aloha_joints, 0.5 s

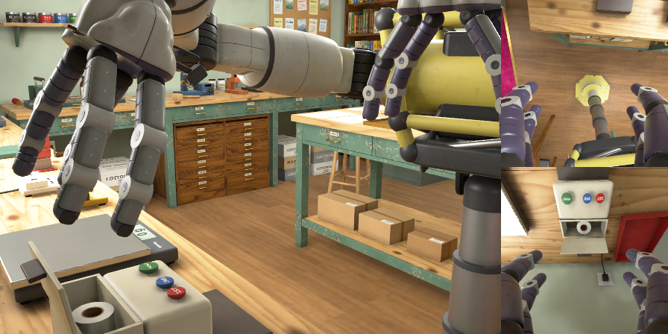R joints 100 19 -78 68 -109 95 151, 959 -193 267, 42 -10 -90, 25 97 0, 188, tips 30 -107 235, 29 106 234, -29 107 235, -29 -107 235. L joints 115 22 -79 110 -61 100 -8, 464 49 315, 0 0 -100, -20 -98 0, 202, tips 29 117 235, 29 -117 234, -29 -117 234, -29 117 234. Torso joints 582. Camera 1235 333 423, -73 -64 -24, -66 75 -1
[2.006, 0.381, -1.374, 1.921, -1.060, 1.747, -0.141, 1.00, 0.029, 0.117, 0.235, 0.029, -0.117, 0.234, -0.029, -0.117, 0.234, -0.029, 0.117, 0.234, 1.743, 0.325, -1.370, 1.187, -1.911, 1.658, 2.629, 0.93, 0.030, -0.107, 0.235, 0.029, 0.106, 0.234, -0.029, 0.107, 0.235, -0.029, -0.107, 0.235, 0.582]

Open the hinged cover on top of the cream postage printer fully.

[2.007, 0.380, -1.374, 1.920, -1.060, 1.748, -0.141, 1.00, 0.029, 0.117, 0.235, 0.029, -0.117, 0.234, -0.029, -0.117, 0.234, -0.029, 0.117, 0.234, 1.755, 0.355, -1.339, 1.319, -1.845, 1.757, 2.722, 0.93, 0.030, -0.107, 0.235, 0.029, 0.107, 0.234, -0.029, 0.107, 0.235, -0.029, -0.107, 0.235, 0.582]
